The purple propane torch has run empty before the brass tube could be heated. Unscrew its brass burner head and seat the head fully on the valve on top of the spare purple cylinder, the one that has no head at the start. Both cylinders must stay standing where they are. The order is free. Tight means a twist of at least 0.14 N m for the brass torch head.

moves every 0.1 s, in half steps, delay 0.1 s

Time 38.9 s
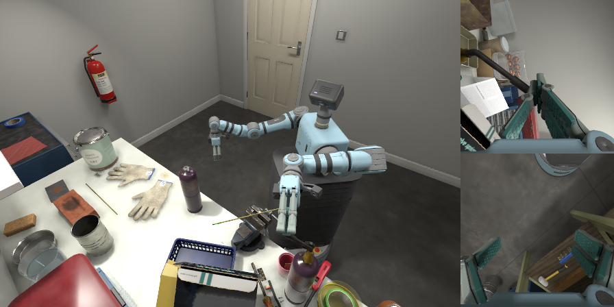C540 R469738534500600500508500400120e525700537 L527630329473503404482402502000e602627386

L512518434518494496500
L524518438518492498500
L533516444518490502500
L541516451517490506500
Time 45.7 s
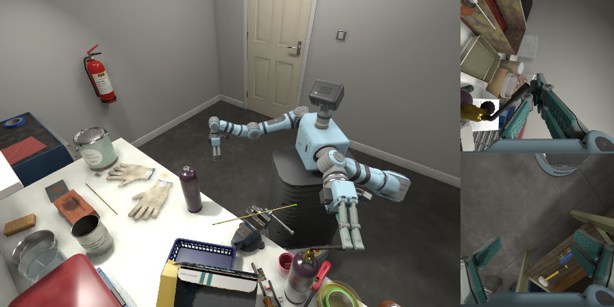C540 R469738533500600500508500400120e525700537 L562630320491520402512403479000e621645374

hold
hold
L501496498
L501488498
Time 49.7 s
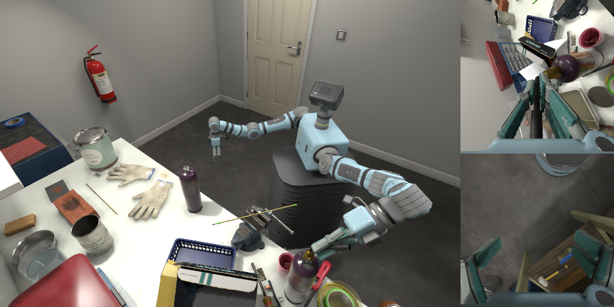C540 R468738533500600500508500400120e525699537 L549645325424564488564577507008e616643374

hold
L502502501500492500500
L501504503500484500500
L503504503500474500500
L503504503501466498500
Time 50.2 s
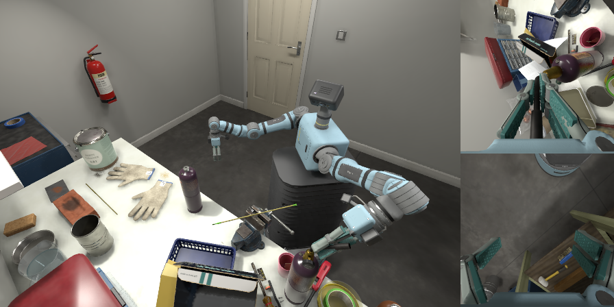C540 R468738533500600500508500400120e525699537 L549645325425564483563577510008e619645374

L502504505503462499500
L500504506502458501500
L500504506502454501500
L500502506500454500500
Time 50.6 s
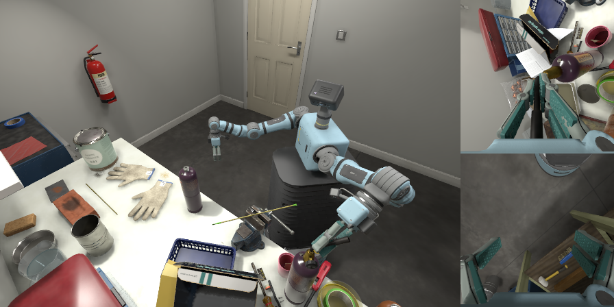C540 R468738533500600500508500400120e525699537 L550644326432564463558577527008e623650373

L500502506500458500500
L500502506502462501500
L501500504502468501500
L501498504502474501500
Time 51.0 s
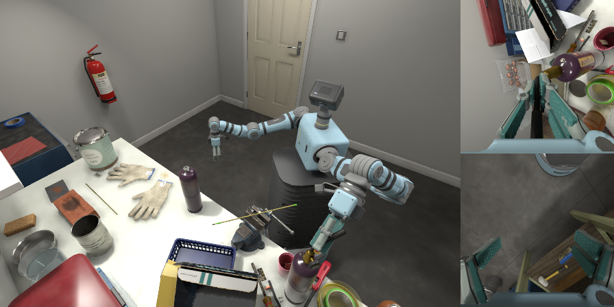C540 R468738533500600500508500400120e525700537 L550644328447564444547577543008e624647374

L501494503500480500500
L501490503500484500500
L501486503500488500500
L501482503500492500500
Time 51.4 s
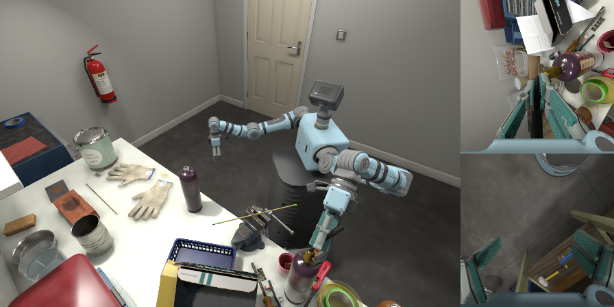C540 R468738533500600500508500400120e525700537 L549644328457564437539577551008e622641378

L499480502500496500500
L499480502
L499486502
L501492503
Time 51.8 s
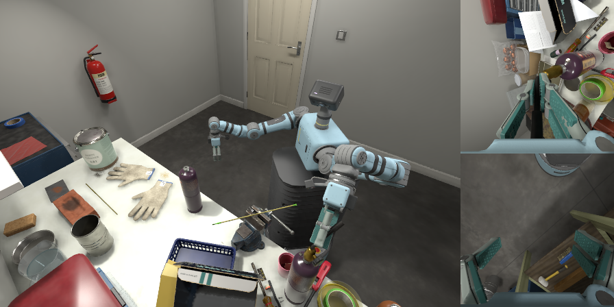C540 R468738533500600500508500400120e525700537 L549640328460565435537576553008e621635381

hold
L502498501
hold
R500496500 L500494500499498502500
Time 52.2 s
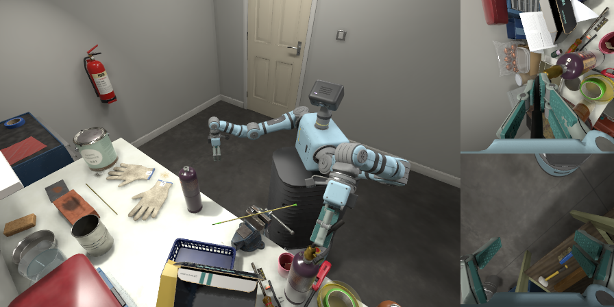C540 R468738533500600500508500400120e525700537 L549639328459564435537576553008e621635381

R500488500e500488500 L499486502e499486502
R499476502e500476500 L501476503500500500500e500476500
R499468502e500466500 L501466503e501468498
R502460501e500460500 L502460501e501460498
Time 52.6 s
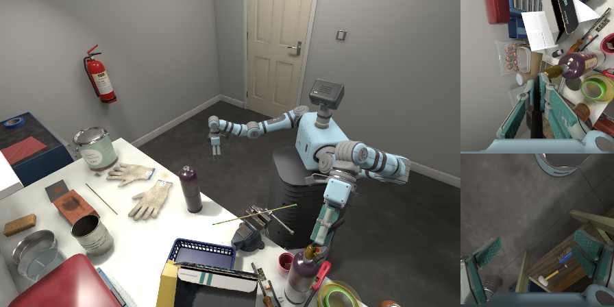C540 R468736533500600500508500400120e525697537 L549637328460564435537577553008e621632382

R502452501e500456500 L502452501e499454502
R500446500e498452499 L500444500e497448508
R499452502e498454499 L499450502e498452506
R500458500e500458500 L501454503e502458501
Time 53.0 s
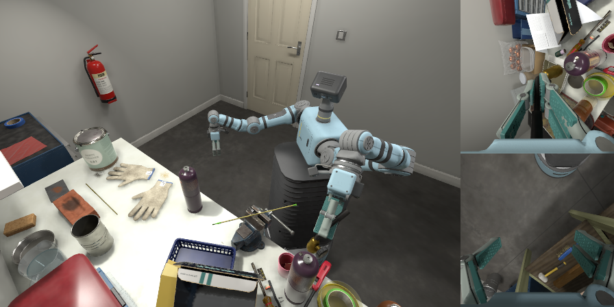C540 R468726533500600500508500400120e525688537 L549627328460565435537576553008e620623383

R502460501e500460500 L501458503e503460499
R502458501e500458500 L502456501e500458500
R502460501e500458500 L500458500e501460498
R499458502e500456500 L500456500e501458498
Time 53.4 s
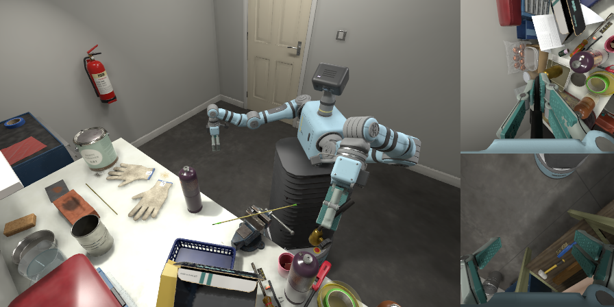C540 R468717533500600500508500400120e525679537 L549618328460564435537576553008e620614383

R500456500e500456500 L499454502e500456500
R500454500e500456500 L501452503e499454502
R500456500e500456500 L501454503e500456500
R501460503e500458500 L502458501e501460498
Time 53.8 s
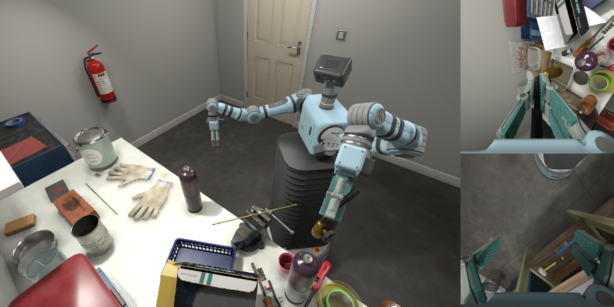C540 R468708533500600500508500400120e525670537 L549609328460564435537576553008e620604383

R501456503e500458500 L500456500e500458500
R500458500e500458500 L500456500e500458500
R500456500e500456500 L501456503e500456500
R500458500e500458500 L501456503e503458499
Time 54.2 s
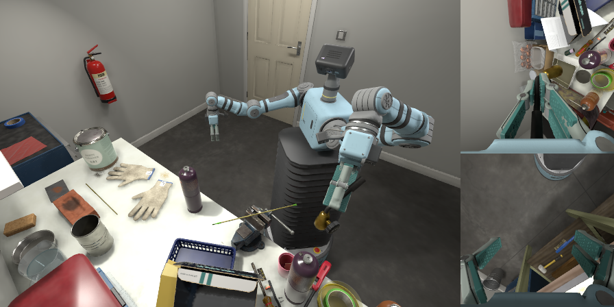C540 R468699533500600500508500400120e525661537 L549600328460564435537576553008e620596383

R501458503e500458500 L501456503e501458498
R502458501e500458500 L501456503e501456498
R500452500e500454500 L502452501e500454500
R500456500e500456500 L500456500e500458500
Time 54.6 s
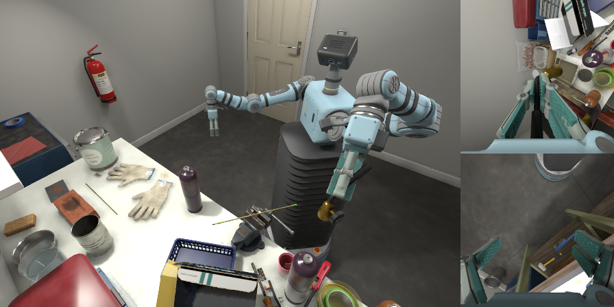C540 R468690533500600500508500400120e525652537 L549591329460564435537577553008e620586383

R499458502e500458500 L500456500e500458500
R501460503e500458500 L499458502e501458498
R502458501e500456500 L501456503e501456498
R502458501e500456500 L501456503e501458498
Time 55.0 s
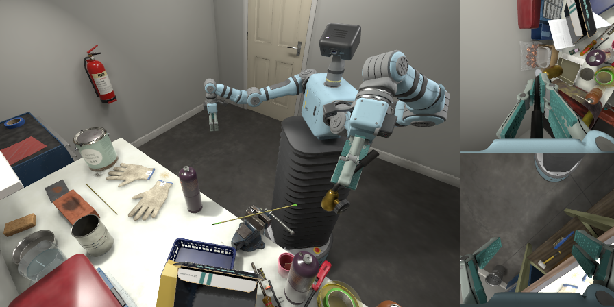C540 R468681533500600500508500400120e525643537 L549582328460564435537577553008e620578383

R500460500e500458500 L502458501e501460496
R499468502e502462501 L502466501e503468492
R500478500e502474501 L501478503e503478492
R500488500e502488501 L499488502e501488496
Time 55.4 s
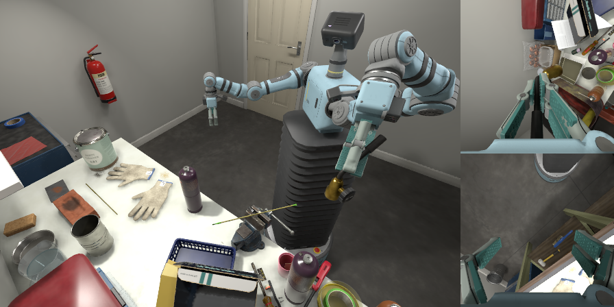C540 R468673533500600500508500400120e525634537 L550574328459564435537577553008e621569382

hold
hold
hold
hold
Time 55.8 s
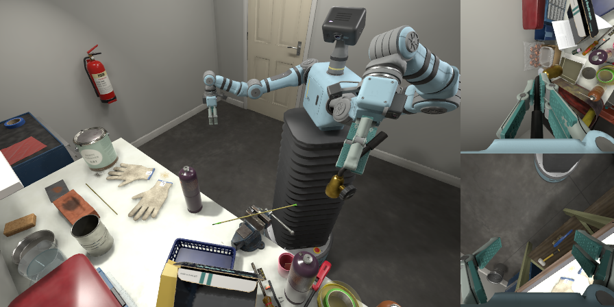C540 R468671533500600500508500400120e525633537 L549573328459564435537576553008e621568381

hold
L483526505499512504500
L465558509498526506500
L444580514497532508500
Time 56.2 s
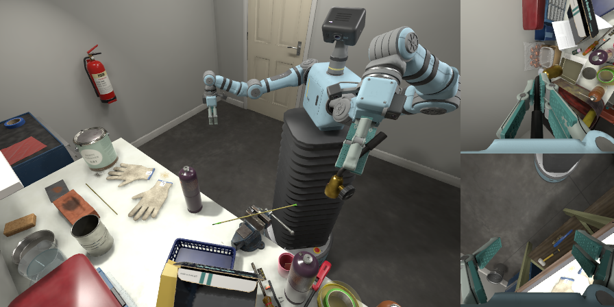C540 R468671533500600500508500400120e525633537 L548575329457564436538577551008e622571380

R501498498 L429590522498532506500
L417588530496526505500
L414582533499520504500e406632460
L421566538502514501500e381628482
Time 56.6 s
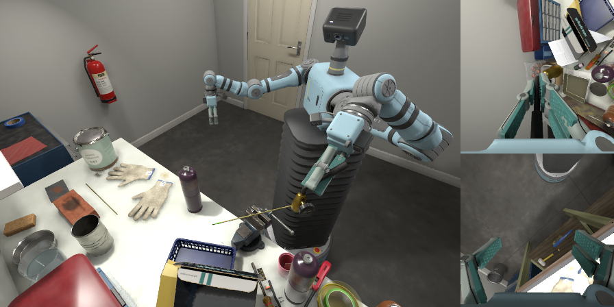C540 R469671533500600500508500400120e525633537 L534592333440559445543581540008e614597366

L431550539504508501500e390596499
L434546543504506501500e405574511
L428550547506506500500e403568523
L416552557510506501500
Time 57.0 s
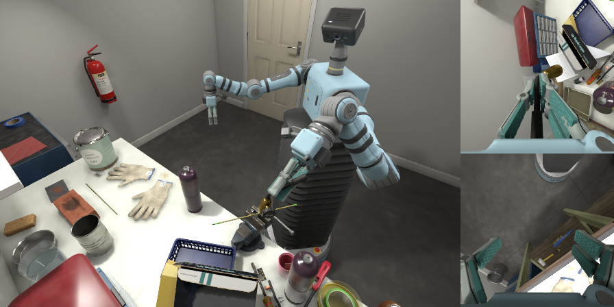C540 R468671533500600500508500400120e525633537 L518604340436558451545581537008e593618364

L409550566512504502500
L410548570512504502500
L410544576513502500500
L415542580515500501500
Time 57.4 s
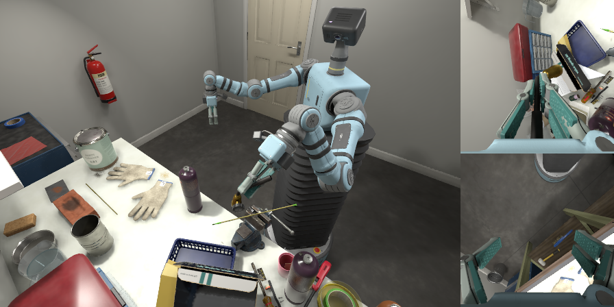C540 R468671533500600500508500400120e525633537 L501615353434562457546578542008e569631375

L417538585517498500500
L421536585515496499500
L422532589516492497500
L424532590515490495500
